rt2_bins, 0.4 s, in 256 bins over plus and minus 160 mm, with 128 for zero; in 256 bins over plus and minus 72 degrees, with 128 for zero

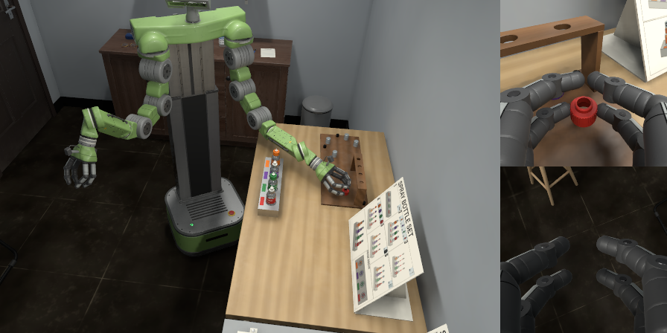R 487 -613 200, 36 -45 -82, -78 -63 1, 25, tips 18 -20 147, 18 20 147, -18 21 147, -18 -21 146. L 764 425 59, 84 45 -29, 46 -89 -3, 2, tips 18 11 143, 18 -7 142, -18 -20 146, -18 21 146. Base. Camera 1776 -465 1254, -70 30 -65, 38 92 2

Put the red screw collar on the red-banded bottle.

0 128 128 128 128 128 128 205 128 128 128 128 128 128 128 128 128 128 128 128 114 103 154 162 156 119 253 128 128 128 128 128 128 128 128 128 128 128 128 128 128 128
